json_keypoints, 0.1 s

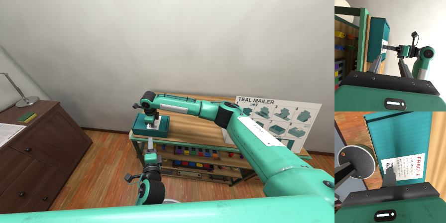R 579 64 98, 0 0 -100, 98 -17 0, 0. L 417 61 158, 98 9 -19, 20 -4 98, 50. Base. Camera 138 -8 662, 70 -3 -71, -5 -100 0
{"right": {"points": [578.7, 64.5, 217.8, 569.3, 66.1, 97.8, 589.0, 62.6, 97.8]}, "left": {"points": [299.8, 50.1, 181.1, 424.0, 60.0, 192.3, 410.0, 62.9, 123.3]}, "base": [0.0, 0.0, 0.000]}

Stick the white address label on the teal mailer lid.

{"right": {"points": [572.2, 45.9, 262.5, 543.8, 51.0, 142.6, 599.9, 41.1, 142.4]}, "left": {"points": [300.3, 50.3, 181.1, 424.4, 60.3, 192.2, 410.4, 63.1, 123.3]}, "base": [-0.1, 0.1, 0.000]}
